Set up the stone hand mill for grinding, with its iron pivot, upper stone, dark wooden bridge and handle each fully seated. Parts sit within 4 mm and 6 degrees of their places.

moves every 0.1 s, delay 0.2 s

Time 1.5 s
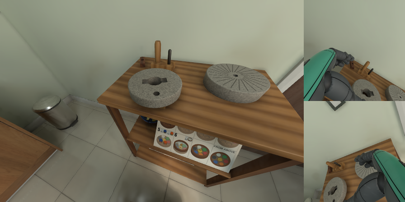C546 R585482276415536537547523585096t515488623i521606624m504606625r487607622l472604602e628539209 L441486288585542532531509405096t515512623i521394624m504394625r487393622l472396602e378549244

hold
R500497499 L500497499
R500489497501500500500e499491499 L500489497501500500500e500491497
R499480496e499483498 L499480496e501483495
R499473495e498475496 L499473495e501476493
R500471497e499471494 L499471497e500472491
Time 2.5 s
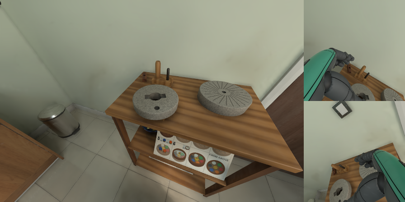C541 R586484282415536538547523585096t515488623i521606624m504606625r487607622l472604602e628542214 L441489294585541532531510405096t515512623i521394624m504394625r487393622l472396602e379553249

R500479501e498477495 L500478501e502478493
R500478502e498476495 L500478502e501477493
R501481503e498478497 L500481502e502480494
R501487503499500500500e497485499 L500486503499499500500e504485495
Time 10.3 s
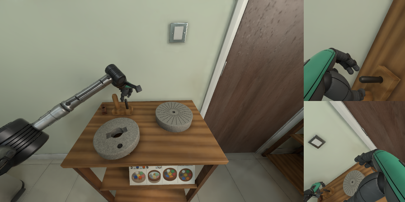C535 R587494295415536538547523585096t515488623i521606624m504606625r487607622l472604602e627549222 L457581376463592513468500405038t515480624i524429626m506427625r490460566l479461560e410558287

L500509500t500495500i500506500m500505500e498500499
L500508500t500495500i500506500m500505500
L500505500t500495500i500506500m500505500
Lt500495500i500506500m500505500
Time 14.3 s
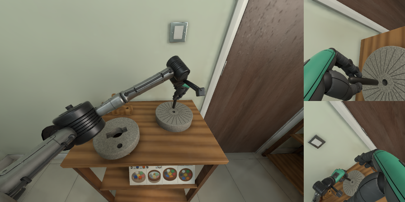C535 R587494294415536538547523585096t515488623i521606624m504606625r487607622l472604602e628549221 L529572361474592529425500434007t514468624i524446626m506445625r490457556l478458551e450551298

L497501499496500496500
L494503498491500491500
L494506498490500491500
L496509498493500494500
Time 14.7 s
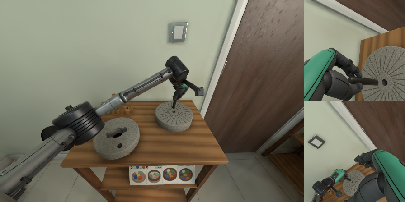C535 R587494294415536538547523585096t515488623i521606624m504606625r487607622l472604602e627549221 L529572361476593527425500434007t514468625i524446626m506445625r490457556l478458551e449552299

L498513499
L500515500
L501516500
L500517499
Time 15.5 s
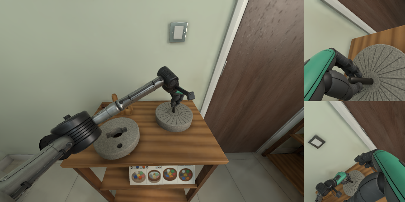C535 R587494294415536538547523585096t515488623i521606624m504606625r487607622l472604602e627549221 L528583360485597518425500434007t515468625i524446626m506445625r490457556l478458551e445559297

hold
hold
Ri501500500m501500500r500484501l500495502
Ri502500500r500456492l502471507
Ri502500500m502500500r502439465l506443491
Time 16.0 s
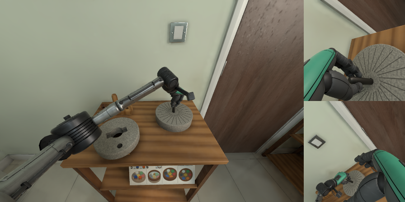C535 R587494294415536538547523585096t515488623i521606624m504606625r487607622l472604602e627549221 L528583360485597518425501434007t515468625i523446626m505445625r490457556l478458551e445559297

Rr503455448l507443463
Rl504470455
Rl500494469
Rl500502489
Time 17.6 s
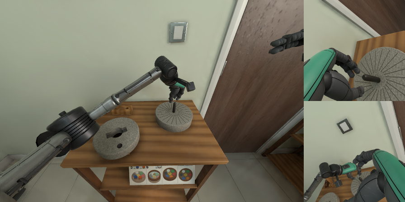C535 R566510301410541516514492599089t515495624i524599625m506599625r490540566l479539560e619568231 L525571359487597518425502434031t515478625i523431625m505432625r490458559l478459554e443555298

R470522511511485494500 L448507474500504495500t500517500i500484500m500483500r500501503
R470522511511486494500 L449508474500505495500t500514499i500486499m500485499r500500502l500500502
R471521511511486495500 L449508474499505495500t500506499i500492499r500500501
R471521511511486495500 L449509474499505494500m500496500
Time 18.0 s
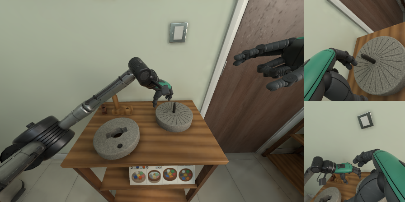C535 R554520305412547503491476597089t515495624i524599626m506599625r490540566l479539560e614575236 L507571349495598520421509439076t515500625i524409626m506409626r490460565l478461558e422561292

R470522511511485494500 L449509474499504494500i500499500
R470522510511485494500 L448509475500504494500
R470522510512486494500 L448508475500505495500
R471522510512486495500 L449508474499505495500e449467441
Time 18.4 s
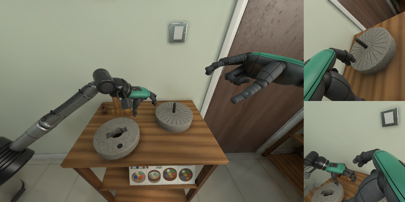C535 R542529309416553493469463588089t515495624i524599626m506599625r490540566l479539560e608580242 L487574339505598521419516444090t515506624i524401625m506400625r490460566l478461560e399565276

R471522510511486495500 L450508474499505495500e453447437
R472520510510486495500 L453508475499505495500
R474518509510488495500 L458508477499505495500e479414447
R475518509510488495500 L459507480500503495500e493424453
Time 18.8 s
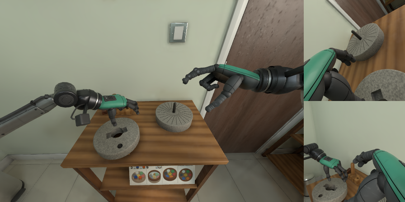C535 R530539313422561485449453572089t515495624i524599626m506599625r490540566l479539560e601583250 L467577328513597521416522450090t515506624i524401625m506400625r490460566l478461560e379552252

R474520509510487494500 L453506481500502495500e500449454
R471521510511486494500 L452507480500502495500
R469521510512486494500 L458506482500503495500
R469521509511486495500 L469505487500502496500
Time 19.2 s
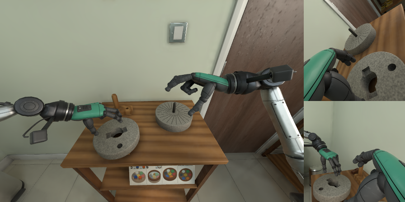C535 R520547317430569481434448554089t515495624i524599626m506599625r490540566l479539560e593583257 L450579319521596520415528455090t515506624i524401625m506400625r490460566l478461560e373523232

R470522509511485494500 L484502493
R470522510511485494500 L495501498
R470522510512486494500
R470521510512486495500
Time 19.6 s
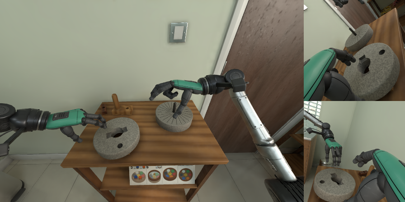C535 R508556320440577479421447530089t515495624i524599626m506599625r490540566l479539560e585582265 L438581313527594520416533457090t515506624i524401625m506400625r490460566l478461560e375520221

R470521509512486495500
R470521508511485494500e481484518
R470521509511486494500e483481518
R470521510512486494500e478481516
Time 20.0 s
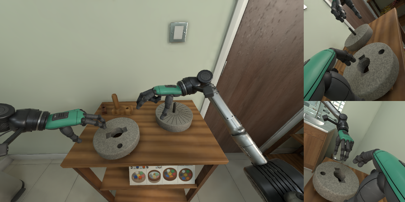C535 R496565324450585480413450504089t515495624i524599626m506599625r490540566l479539560e575578272 L437581313527594519416533457090t515506624i524401625m506400625r490460566l478461560e374520221

R470522509512486495500e472484514
R470521508512486495500
R472520507511487495500
R477515506509489495500e477483510
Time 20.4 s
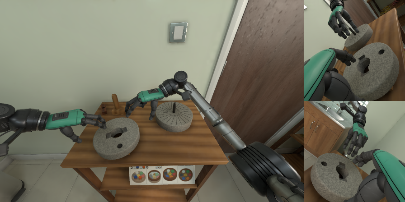C535 R484575328461591485412459478089t515495624i524599626m506599625r490540566l479539560e565571279 L437581313527594519416533457090t515506624i524401625m506400625r490460566l478461560e374520221

R488509504505494497500e489488506
hold
hold
R501499499
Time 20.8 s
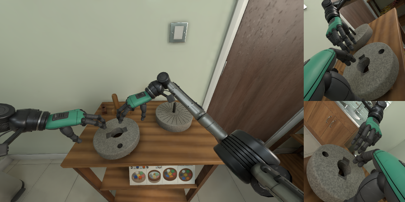C535 R475581331469595491414468460089t515495624i524599626m506599625r490540566l479539560e556565283 L437581313527594519416533457090t515506624i524401625m506400625r490460566l478461560e375520221

R499503499 L502503501
R497512497 L506512504
R495522495 L511521507
R495530495 L514529508
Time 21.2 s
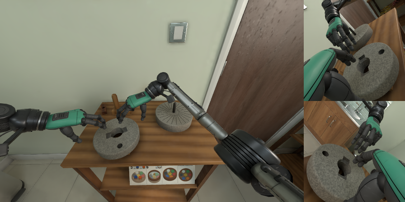C535 R475582331468594491414468461089t515495624i524599626m506599625r490540566l479539560e556565283 L438582313527594519416533457090t515506624i524401625m506400625r490460566l478461560e374520222

R496530496 L512531507
R498525497 L507526504
R500519498 L502519501
R500515499 L500515499
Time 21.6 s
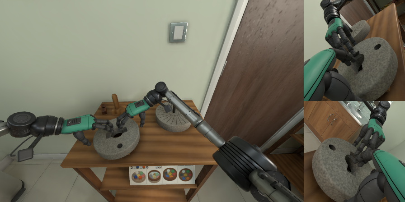C535 R473592329468594491414468461089t515495624i524599626m506599625r490540566l479539560e556570280 L442592316527594519416533457090t515506624i524401625m506400625r490460566l478461560e373526229

R500512500 L500512499
R500506500 L500507500
hold
hold
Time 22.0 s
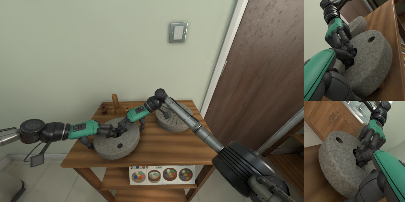C535 R473599329468594491414467461089t515495624i523599626m506599625r490540566l479539560e555573279 L443599316527594519416533457090t515506624i524401625m506400625r490460566l478461560e373529232

Rt500502500i501499500m500498500 Lt500498500i500503500m500501500
Rt500506500i501495500m500495500 Lt500495500i500506500m500505500
Rm500495500 Lt500495500i500506500
Rt500506500i500495500m500495500 Lt500495500i500506500m500505500
Rt500506500i500495500m500495500 Lt500495500i500506500m500505500
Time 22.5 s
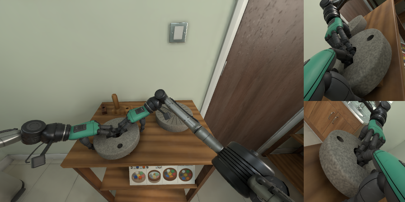C535 R473600329468594491414467461084t515497624i523598625m506597625r490540566l479539560e555573279 L443600316527594519416533457085t515504624i524404625m506402625r490460566l478461560e373529232

Rt500506500i500495500m500501500 Lt500495500i500506500m500500499
Rt500505500i501494500m500501500 Lt500495500i500506500m500499500
Rt500505501i500497501m500497500 Lt500489501i500506501m500506500r500500499l501500499
Rt501520499i500490501m500488499r500500498l500500498 Lt501474499i499513500m500515499r500500497l501500497
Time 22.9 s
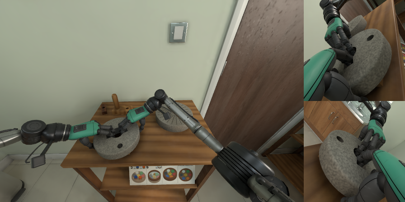C535 R473600329468594491414468461074t515505624i523593625m506594625r490540566l479539560e555573279 L443600316527594519416532457074t515498624i524411625m506405625r490460566l478461560e373529232

Rt502535495i499481500m500481498r500500497 Lt503459494i499521499m499522498
Rt502541491i499477499m499479497r500500497l501500497 Lt503459493i499521498m499519497r500500497l501500497
R499497499t502541491i499477499m499478497r500500497 L502497501t504458492i499523498m499520497r500500497
R497495498r500500497l501501498 L504495502l500500498
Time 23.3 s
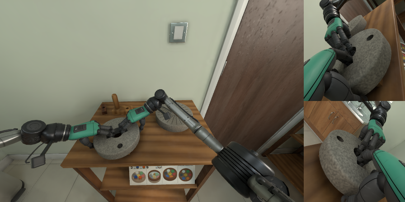C535 R473600329469595491414468461069t516508625i523591625m507592625r490540563l479540558e555573279 L443600316527594519416532457068t515495625i523413625m507410625r490460563l479461557e373529232

R494491497r500500497l500500498 L507491503r500500497l500500498
R492487496m499480497r500500497l500500498 L509487503
R492481495i500482499m499482497l500500498 L508482502i499517498m498515497r500499497l500499498
R494475495i500483499m499483497r500501498l500501498 L507476501t503453492i499517497m498515497l500499498
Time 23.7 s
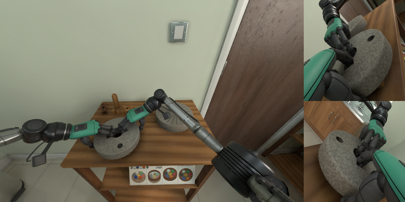C535 R472599328469595491414468461069t515504624i522586626m507588625r490540560l479540555e555573278 L444599316526595519415532457069t515499624i524417626m508414625r490460560l479461554e373529232

R494472494 L506473499
R494473494 L505473499r500499498l500499499
R494479494r499501498l500501498 L504480499
R494486495
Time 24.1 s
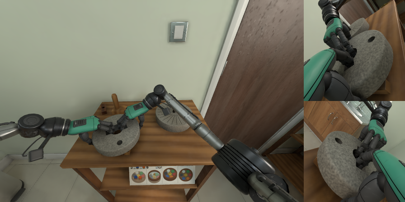C535 R472593328469595491413468461069t515500624i523583626m507586625r490541558l479541553e555571279 L445593317526595519415532457069t514501624i523419625m507415625r490459557l479460552e373527231

L505491500r499498499l500499499
Rr500502499
R494490495
R494484495e502491504 L505485499
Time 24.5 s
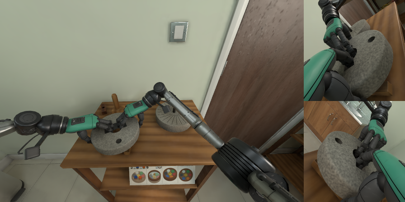C535 R472591328469595491413468461069t515500624i523583626m506586625r490542556l478542551e555570279 L445591317526595519415532457069t514501624i523419625m507415625r490457556l478458551e373526229

R495476495e506485507 L506477500501500499500
R504467499501501501500e510483507 L513468505501501499500
R515462503501502501500e513485506 L524463511501503499500
R527464509501504501500e518488504 L536464518501505499500
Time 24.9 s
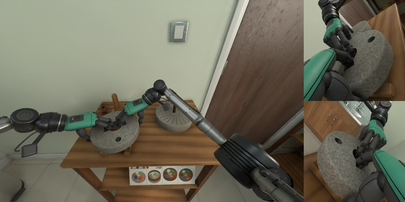C535 R472587328469595491413468461069t515500624i523583626m506585625r490543555l478542551e557567281 L445588317526595519415532457069t514501624i523419625m507415625r490457555l478458551e373526229

R536470513500506501500e522490502 L544470524500507499500
R542475516500507501500 L549475527500508499500
R543477517500508501500 L550477528501507499500
R543479517500508501500 L550478528501507498500
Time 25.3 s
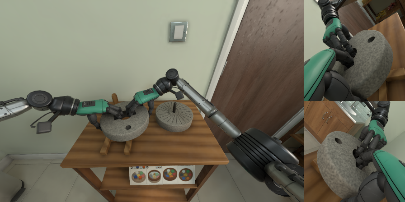C535 R486578334469595493411469468069t515500624i523583626m507585625r490543555l478542551e564563282 L458578325528595515412531464069t514501624i523419625m507415625r490457555l478458551e374535240

R543479516500507501500 L550479527501508498500
R543480516501507501500 L551480527501508499500
R544480517501508501500 L552480527502508499500
R544481517501508500500 L552481527502507498500e547504547
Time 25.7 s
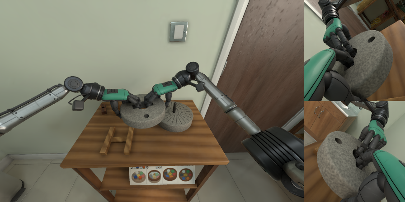C535 R505573342468595496408468478069t515500624i523583626m506585625r490543555l478542551e573561281 L476574337530595511409532474069t514501624i523419625m507415625r490457555l478458551e385554263

R543481517500507500500 L552481527501507498500
R543483517501507501500 L551482527501508498500
R543484517501508501500 L551484527501508498500
R541488516501507500500 L550487525502507498500
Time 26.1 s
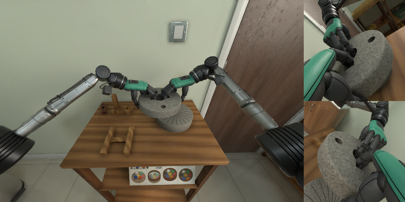C535 R524570351469595499406469489069t515500624i523583626m506585625r490543555l478542551e579556281 L494570349531595507406532484069t514501624i523419625m507415625r490457555l478458551e403558281

R537491515501506500500 L547491522502506498500
R524498509501504501500 L534497514502504499500
R509503503 L519502506501502499500
R498501499502500500500 L507500499
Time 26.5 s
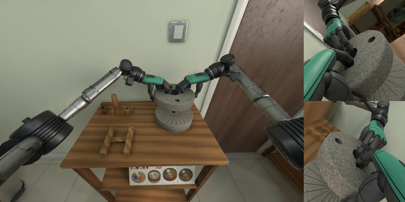C535 R542570359469595502405469500069t515500624i522583626m506585625r490543555l478542551e581550281 L512571360532595504406532494069t514501624i523419625m507415625r490457555l478458551e424556293

L503494497
hold
R495489496
hold
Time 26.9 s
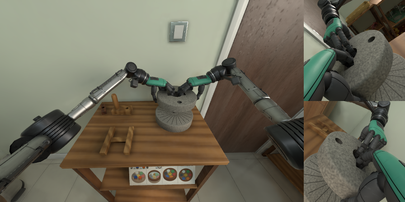C535 R544573360469595502405469501069t515500624i522583626m506585625r490543555l478542551e582550281 L514574361532595503405532495069t514501624i523419625m507415625r490457555l478458551e430556295

hold
R493496494 L503495494501500498500
R492503491501500500500e509510494 L502502491
R493512491 L502512491501500498500
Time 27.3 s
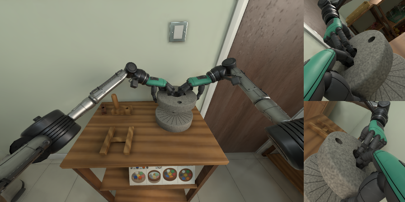C535 R544573360469595502405469501069t515500624i522583626m506585625r490543555l478542551e582550281 L514574361532595504405532495069t514501624i523419625m507415625r490457555l478458551e429556295

R494516495 L504515494e497508496
R494517497 L504516497
R494513498 L504511498
R494507497 L504506497
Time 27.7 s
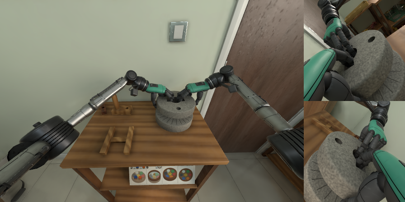C535 R543583359470595502405470502069t515500624i522583626m506585625r490543555l478542551e584555279 L514584360532594504406533496069t514501624i523419625m507415625r490457555l478458551e427561293

R494502497502499500500 L504500496
R493498497502499497500 L505496496501500502500
R492498498501499494500 L506499497500500505500
R492498499501500492500 L506500498500500506500
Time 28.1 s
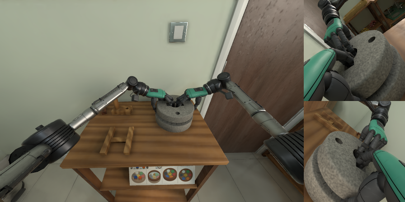C535 R543589359470595503405470501069t515500624i522583626m506585625r490543555l478542551e584558278 L513589360532595504405532496068t513500624i523419625m507415625r490457555l478458551e428563292

R492497499501499491500 L505501498500500506500
R494498499501499491500 L503502497500500507500
R496498499501499492500 L500503497500500507500
R500497499501499494500 L497503498500500505500
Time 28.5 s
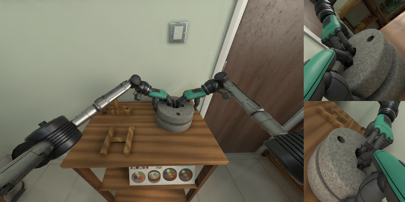C535 R543591359480598503402480501067t516500624i522582626m506584625r490543555l478542551e584558279 L514590360523597504403523496068t513500624i523418625m507415625r490457555l478458551e430561294

R502498499 L495504498t506456493i499519498m499516497
R502498500500499497500
Rt502545492i500482498m499483497 L496502499500499500500t507460494i499524497m498520496
hold
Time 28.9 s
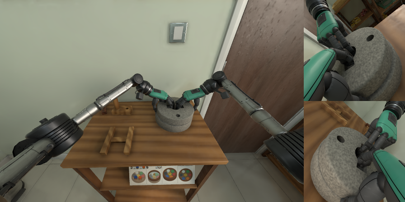C535 R544592359485599504401485501067t516504624i522585626m506587625r490543555l478542551e584558279 L513591360516599504401516496067t511495624i523414625m508411626r490457555l478458551e431559295

hold
R496493499 L501496500t509462494
R492491499 L504491500
R490491500 L503490500500500497500
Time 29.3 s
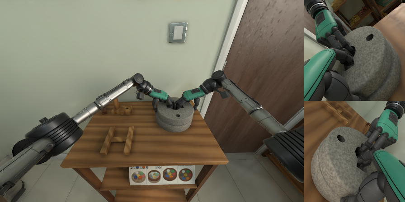C535 R544592359487599503401487500067t516504625i523586626m507588625r490543555l478542551e583557279 L513592360514599504401514496066t511494624i523414626m508411626r490457555l478458551e431559295

R491491499501500500500 L500491499t508458493i498521497m498518496
R496494498 L496495498
R501497497 L494500498501500498500
R502497498t504545491i499483498 L495501499
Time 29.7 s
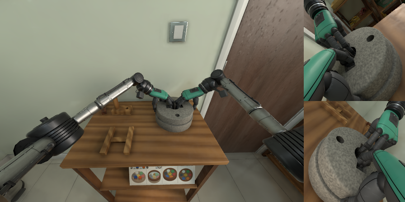C535 R543591359488599504401488501067t515502625i523584626m507586625r490543555l478542551e583557279 L513591360515599503401515496067t513498624i523418626m508415626r490457555l478458551e431559295

R502497498 L496500499
hold
Rt505542492i500480498m499480496
Rt503532496i500485499m499485497 Lt505469497i499517498m498514497
R501498499t501511500i500495500m500495500 Lt502489500i500506500m499505499
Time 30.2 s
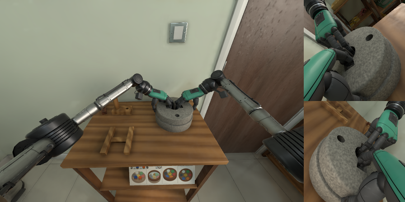C535 R544592359488599504401488500067t515505625i522586626m506588625r490543555l478542551e583557279 L512592360515599504401515497067t513496624i523415626m508413626r490457555l478458551e431559295

R502499500t500499500i500501500m500501500 L498499500500500500500t500501500i500499500m500499500
R502499500500500500500t500499500i500501500m500501500 L499499500t500502500
R501498499t500498500i500501500m500501500 L499497500t500502500i500499500m500499500
R501490499t500497500i500501500m500501500 L499487500t500502500i500499500m500499500
R501478499t500493499i500505500m500504500r500499501l500499501 L499474500t501505500i500495500m500496500r500501501l500501501
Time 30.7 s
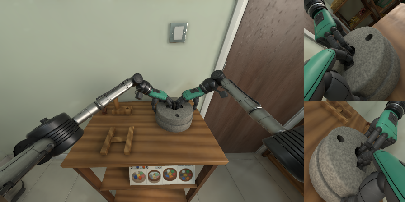C535 R544592360488599504401488500071t515503624i522589626m507591625r490543555l478542551e583557280 L512592360515599504401515497071t513497624i523412626m508410626r490457555l478458551e431559295

R501463499t500495500i501507500m499506500r500499502 L497459500t502504500i501494500m499495500r500501502e496480505
R503455497501502500500t500499500m499504500r500499505l501498505 L491453500501499501500t502501500i501496500r500502506l501502505
R513456490503506498500i501501500m500500499r500497505l501499504e524490491 L474460504502496502500m499500500r500501504l501501504
R524462482506510496500t500502500i500498500m500497500r500498506 L457472508503494503500r500501506l501501506
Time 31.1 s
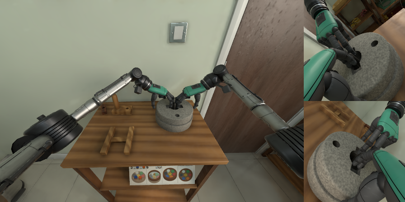C535 R544584359488599504401488500082t515497624i523594626m507595626r490542556l478541552e584554280 L511583361515599504401516497080t514502624i523407626m508406626r490458557l478459551e431555296

R533470475508513495500r500500504l501499503 L446483510504492503500r500501505
R535476473508514494500t500501500r500501503 L444487510504492504500r500501503l501501503
R536479473508515494500r500500502l500499502 L443492511504492504500r500500502
R536479474508515494500r500500502l500500502 L443492511504492504500l500500501
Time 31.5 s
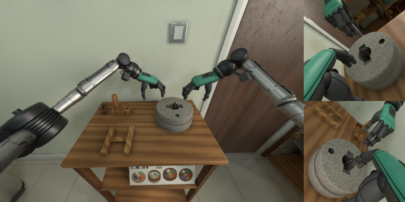C535 R553568354494599513401492512080t515499624i523594626m506594625r490540563l479539556e597553273 L496570363512599509401512490080t515501624i524406626m507405626r490459564l479461558e421549295

R536479473508515494500 L442494511504492504500r500500501e472493487
R535479474508514494500 L443494511504492504500e474491486
R530482477507512495500 L443495511504492504500
R524485482506510496500 L443495511504492504500
